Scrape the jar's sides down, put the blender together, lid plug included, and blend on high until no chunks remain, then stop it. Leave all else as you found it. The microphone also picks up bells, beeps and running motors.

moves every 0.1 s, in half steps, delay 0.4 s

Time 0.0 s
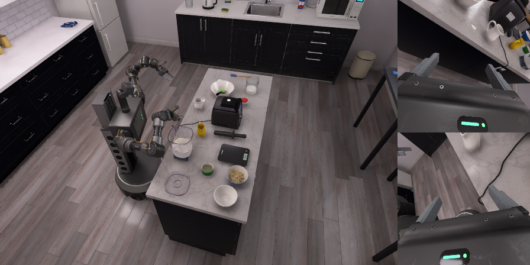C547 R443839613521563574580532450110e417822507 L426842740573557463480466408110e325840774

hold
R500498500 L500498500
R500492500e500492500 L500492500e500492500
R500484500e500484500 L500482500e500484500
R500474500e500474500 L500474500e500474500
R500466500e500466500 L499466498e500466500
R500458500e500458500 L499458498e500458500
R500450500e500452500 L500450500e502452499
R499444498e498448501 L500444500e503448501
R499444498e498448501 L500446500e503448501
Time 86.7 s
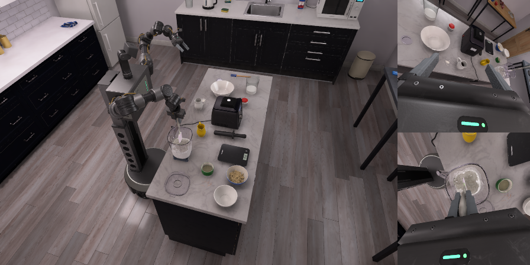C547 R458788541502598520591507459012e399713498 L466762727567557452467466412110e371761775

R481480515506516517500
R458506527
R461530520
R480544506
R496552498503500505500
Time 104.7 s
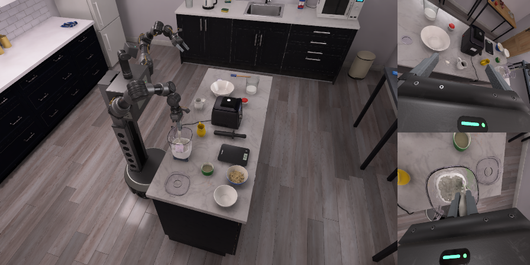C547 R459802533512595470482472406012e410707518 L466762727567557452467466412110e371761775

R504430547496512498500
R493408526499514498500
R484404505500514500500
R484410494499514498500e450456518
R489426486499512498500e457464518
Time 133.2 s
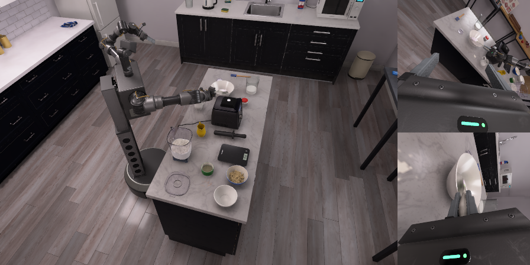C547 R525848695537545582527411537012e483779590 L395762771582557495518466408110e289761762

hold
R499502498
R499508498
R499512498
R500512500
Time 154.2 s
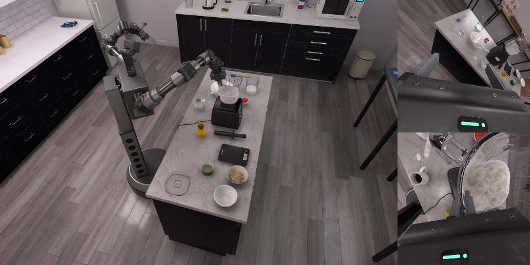C547 R534789637522596515595482474008e475720580 L398762771582557497520466408110e291761760

hold
R498488501498500489500
hold
hold
hold
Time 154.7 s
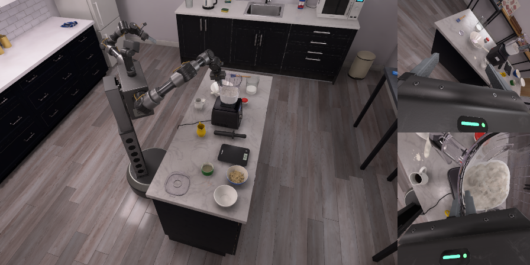C547 R534789637522596515595482474008e475720579 L397762771582557497520466408110e291761759

hold
R493484500
hold
hold
R497484499
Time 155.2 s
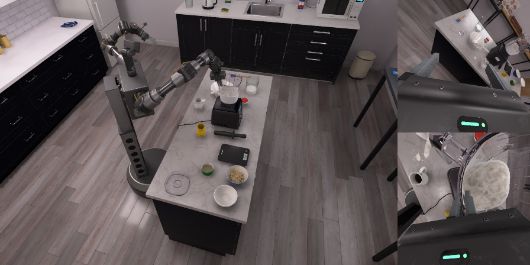C547 R534789637523596515595482474008e475719579 L398762771582557497520466408110e291761759

hold
R492484498
hold
R494484499498500489500
hold
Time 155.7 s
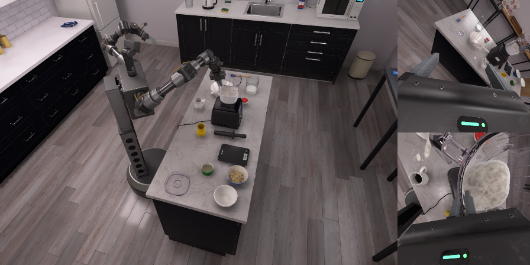C547 R533789637523596515595482474008e475719578 L398762771582557497520466408110e291761759

hold
R499496498500500500532
hold
hold
R497498499497500492500
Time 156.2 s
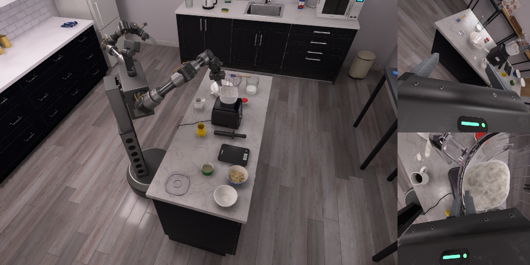C547 R533789637523596515595482474008e475719578 L398762771582557497520466408110e291761759

R499504498
hold
R502506499
R507510500
R510514501499500503500
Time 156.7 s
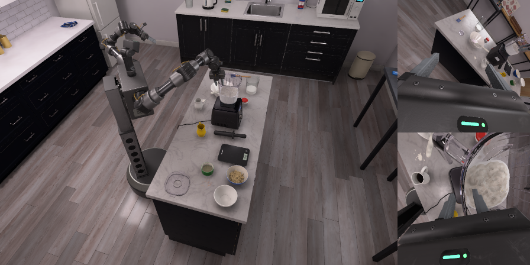C547 R532788637523596515595482474040e475719578 L397762771582557497520466408110e291761759

R506500498
R498480497
R490452492
R484434489
R480422487
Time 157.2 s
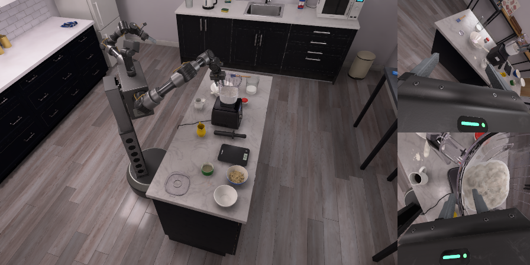C547 R534790637522596515595483474040e476720580 L397762771582557497520466408110e291761759

R480424487
R485438491
R491458494
R498480497
hold
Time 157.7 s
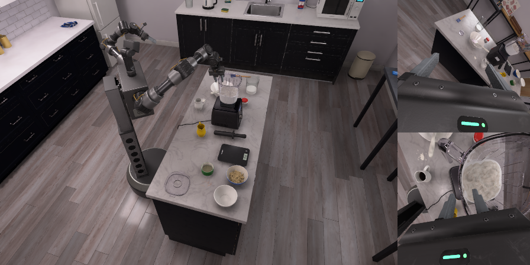C547 R530775634522596515595482474040e470712579 L397762771582557497520466408110e291761759

hold
R500500500
hold
B500500498
B500500490
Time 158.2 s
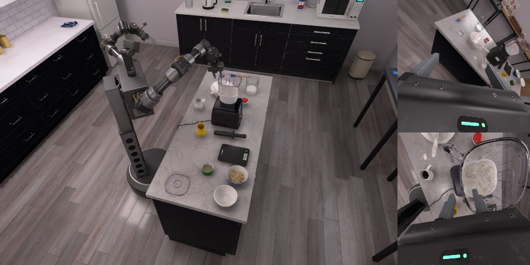C547 R529769634522596515595482474040e467710580 L397762771582557497520466408110e291761759

B500500478
R502500496 L503500498 B500500466
B500500456
R501500494 B500500445
R500500496 L502498496 B500500436
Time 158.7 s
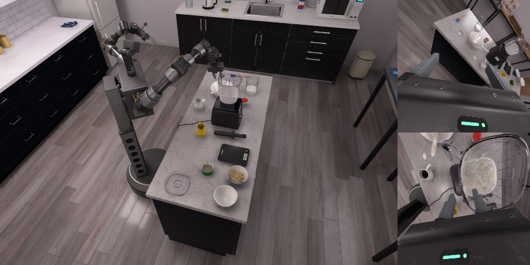C547 R529769631522596514595482473040e467710579 L400762771582557495519466408110e293761760

B500500429
B500500425
R499500498 L502500499 B500500420
R499500498 B500500416
B500500415
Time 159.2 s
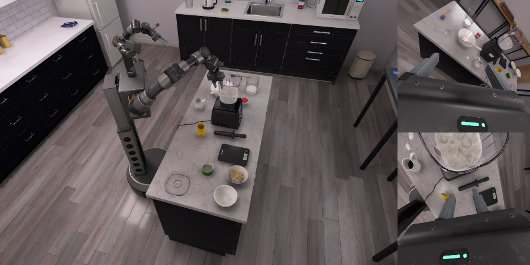C547 R528769599524596510588482456040e458710562 L427762760580557480502466406110e317761770

L499498498 B500500417
B500500420
B500500423
B500500430
B500500437
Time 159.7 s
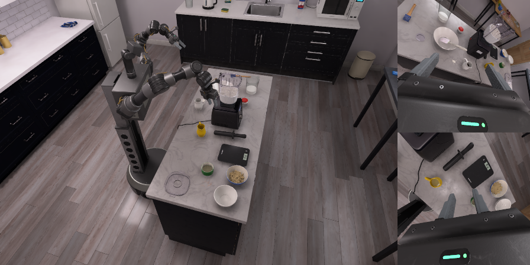C547 R512769548526596502570483430040e431710532 L466763733570557456472466410110e369761776

L498500501 B500500447
B500500456
R499498503 L498500504 B500500466
B500500479
R502500503 B500500490
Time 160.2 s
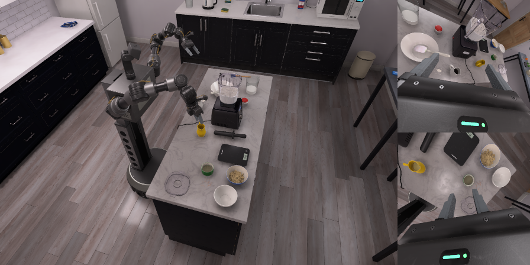C547 R489769514526596496551483416040e407710518 L489762704557557441452466420110e405760769

R503500505 L498500504
hold
hold
hold
hold
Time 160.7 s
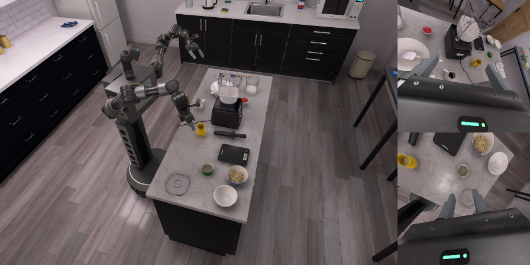C547 R481769505526596494545482412040e400710515 L494762695553557437446466423110e415761766

L508512509503498501475
L520526525503494501500
L539548546506490501500
L549564563507486503500
L558576572509482504500
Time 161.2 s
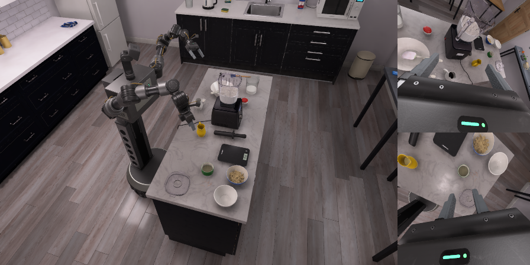C547 R482769506526596494545482412040e400710515 L494762695553557437446466423110e414761766

L559578574509482504500
L559578571511482502500
L560580573511482502500
L558578572511482502500
L557578575509482504500
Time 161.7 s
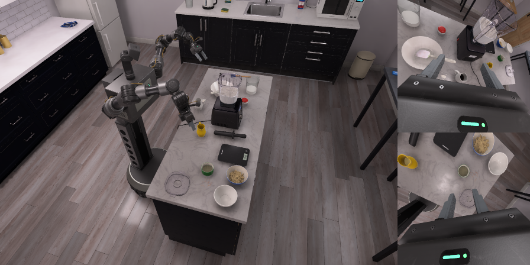C547 R482769506526596494545482413040e400710515 L506778710558562447456469416085e413762766

L556580574511480502500e525512498
L553584573512480504500
L547586570512480504500
L541588569512480504500
L534590566511478502500
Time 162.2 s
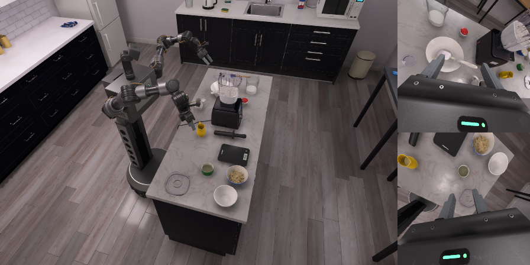C547 R482769506526596494545482413040e400710515 L519795726563567459468475409085e415763766

L530594566511478502500
L523598566514476503500e524520497
L519600564514476503500
L515604561514476503500
L513604562514476503500
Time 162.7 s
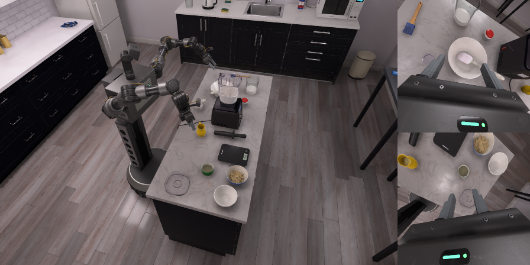C547 R482769506526596494545482413040e400710515 L530819745566572479486483402085e423766766

L511602559515476505500
L510598557512476504500
L508580547509480504500
L504558533508486502500
L501528516
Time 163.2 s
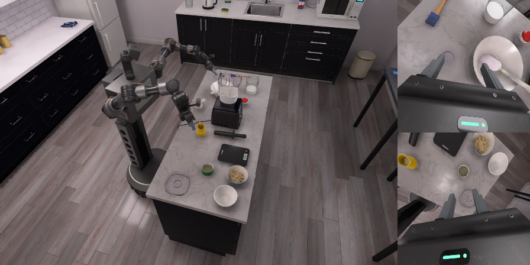C547 R482769506526596494545482413040e400710515 L534842759566575498504493400085e428769765

L499510506
hold
hold
hold
hold
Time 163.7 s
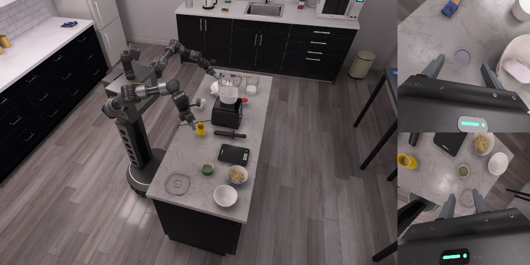C547 R482769506526596494545482413040e400710515 L535857768563577510516500401085e437772762

hold
L501498497
hold
L501500497
hold
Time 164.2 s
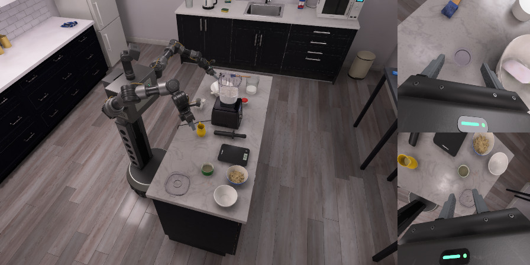C547 R482769506526596494545482413040e400710515 L535857767563577510516500401085e437772762

hold
hold
L506506501
L511516502
L522532505
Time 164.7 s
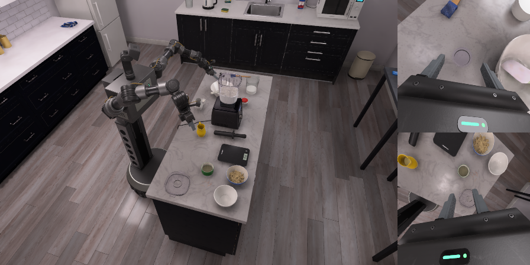C547 R482769506526596494545482413040e400710515 L535857767563577510516500401085e437772762

L528542506
L532544506
L531540504
L524530504
L514520500
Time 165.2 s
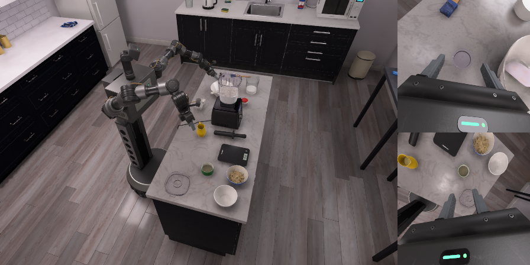C547 R482769506526596494545482413040e400710515 L538861768563577510516500401085e440773761

L506510501
hold
hold
L500498500500500500460
L500498500500500500460
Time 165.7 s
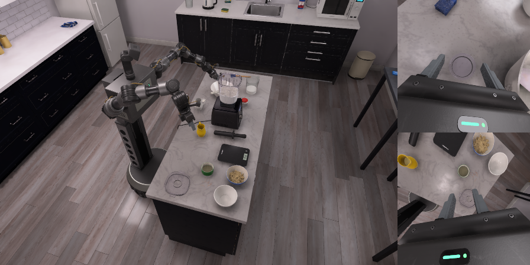C547 R482769506526596494545482413040e400710515 L544869769563577510516500401085e451776756

L500500500500500500460
hold
L500500500500500500460
L500498500500500500490
L500498500500500500490
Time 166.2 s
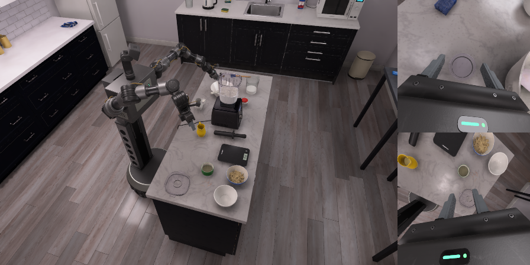C547 R482769506526596494545482413040e400710515 L544869769563577510516500401069e451776756

L500498500500500500490
hold
hold
L499500498
hold
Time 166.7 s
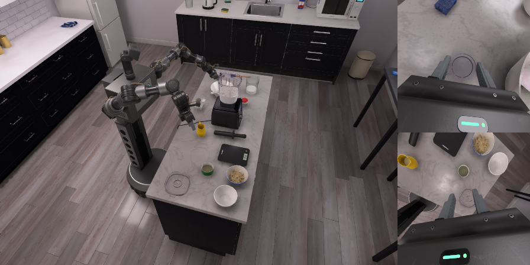C547 R482769506526596494545482413040e400710515 L544869769563577510516500401060e451777756

hold
hold
R495496503 L500490500
R489492505 L500476500
R479486511 L498454501
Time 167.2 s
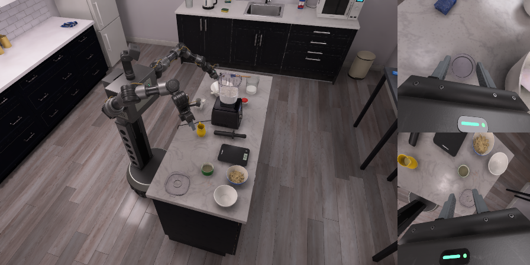C547 R482769506526596494545482413040e400710515 L544869769563577510516500401060e451777756

R471480514 L497434499499498498500e465492515
R466476517 L497416499500496500500e458490519
R464476518 L496404500500496500500e461490517
R467476519 L496392500500494500500e466488514
R467478519 L497386502500492500500e472488508
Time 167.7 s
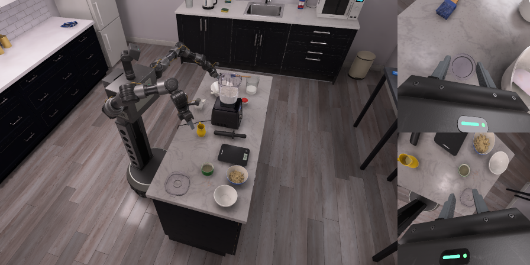C547 R479768507526596494545482413040e399709515 L544863769563577510516500401060e449775757

R467476519 L496382500500492500500e481492507
R468478518e470480505 L496384500500492500500
R475482513e474480507 L496380500500490500500
R482488509e479484508 L496382500498490501500
Re489490505 L497384499499492503500
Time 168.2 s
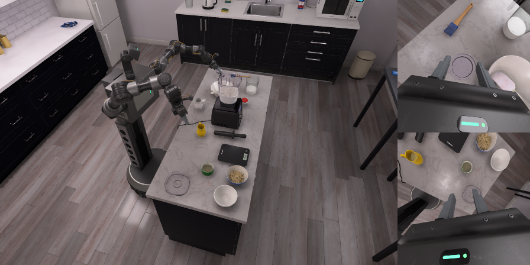C547 R470761512526596494545482413040e389703513 L543836769563576514521500402060e438772762

L497390499501492502500
L499412498500492500500
L500438500500494500500e523486488
L500456500500496500500e518484491
L498462501e516484492
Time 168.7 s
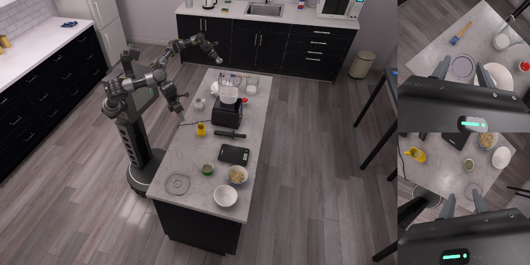C547 R466758514526596494545482413040e385700514 L542810769562577517528500404060e440771761

L497460499500496500500e512480493
L497460499e506468494
L497456499500496500500e501456494
L497452499e498450494
R497500499 L499448498500496500500e499450491
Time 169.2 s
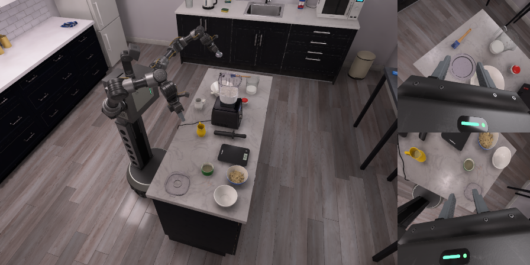C547 R467758515526596494545482413040e385700514 L541795770561577520531500405060e445767759

L499448498e501448490
L499440498500496500500e496434486
L496418500502494499500e483400477
R499500498 L496400500502492499500e481372462
L494388499499492498500e481364448
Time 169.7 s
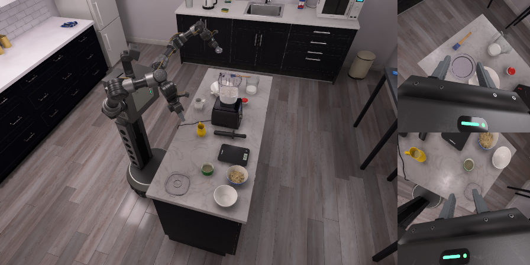C547 R467758514526596494545482413040e385700514 L541785770560577522534500406060e446758757

L495394496499494498500e489380441
L496420498e490410450
L498450501500498500500e496444464
L499478503500498500500e498474482
L499494506
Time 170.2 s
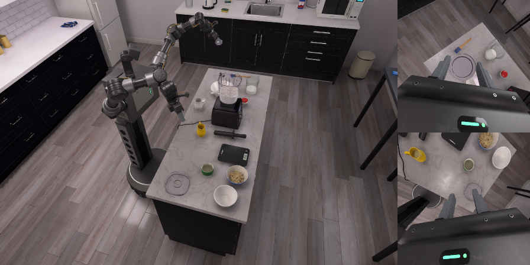C547 R466759514526596494545482413040e385700514 L540761769559577525540499408060e442727747

hold
L498500501
hold
hold
hold
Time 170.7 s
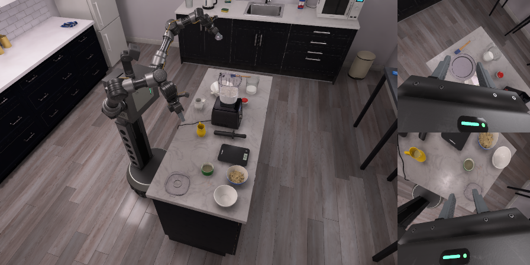C547 R467759514526596494545482413040e385700514 L540754770559577526541500409060e442720742

hold
hold
R499500498
hold
hold
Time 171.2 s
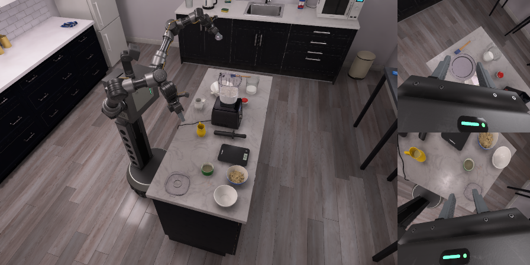C547 R467759514526596494545482413040e385700514 L540754770559576526541500409060e442720742

hold
B500500498
B500500494
B500500488
L499498498 B500500482
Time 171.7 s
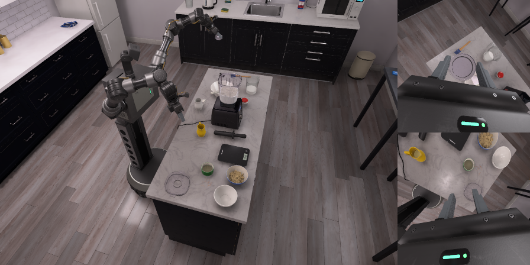C547 R466759514526596494545482413040e385700514 L540754770559576526541500409060e442720742

B500500476
R498500497 L500498496 B501500471
B501500465
B501500460
L501498497 B500500455
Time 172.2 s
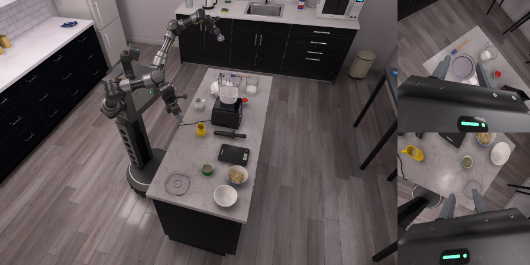C547 R462759510526596493542482411040e382700513 L545755763560577524537500407060e445720740

B501500451
R497500499 B501500445
L501498497 B501500441
R498500497 B500500437
B501500433
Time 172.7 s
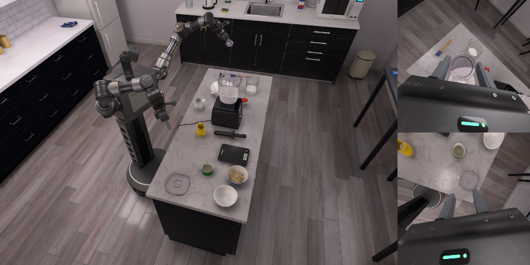C547 R444759495524596489527482405040e364700511 L565754732563577514523500403060e463720724

L497498499 B501500429
B501500425
B501500422
R497500499 L499498498 B501500419
B501500417
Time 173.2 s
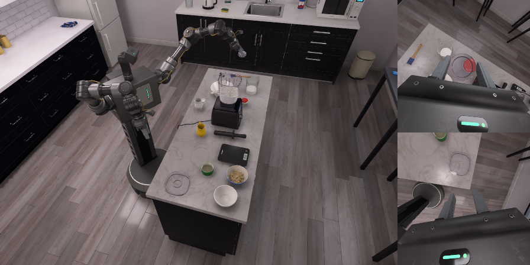C547 R416758481521596484508482402040e344700512 L583754688564577501502500400060e480720704

B501500415
B502500414
R498500501 B501500411
B501500409
L497498499 B501500409
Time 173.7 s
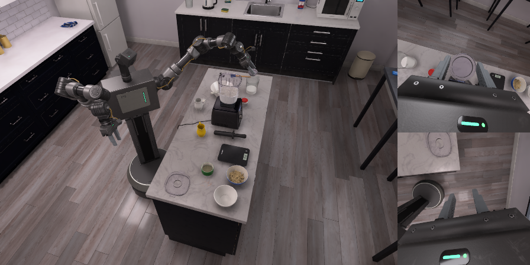C547 R369759470516596479477482404040e308700524 L593754614561577481471500404060e501720658

B502500409
B501500408
B501500408
B501500409
B502500411
